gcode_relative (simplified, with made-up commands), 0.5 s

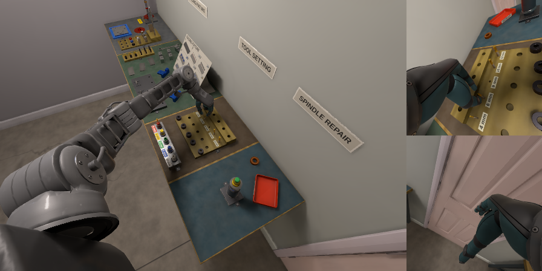R 344 -400 484, 0 0 -100, 100 0 0, 96, tips 15 -12 123, 21 106 124, 4 106 125, -13 107 122. L 477 612 69, 0 0 -100, -70 71 0, 8, tips 15 -30 125, 15 -63 126, 7 -44 74, -10 -40 66. Base. Head 63 56. Camera 192 64 783, 25 50 -83, 89 -45 0

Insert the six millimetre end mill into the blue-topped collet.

T2 G91 G1 X0.3 Y0.6 Z-22.1 A0.0 B0.0 C0.0 S0.0
T2 M100 (thumb) -0.1 -8.4 -0.4
T2 M100 (index) 1.2 9.7 -0.2
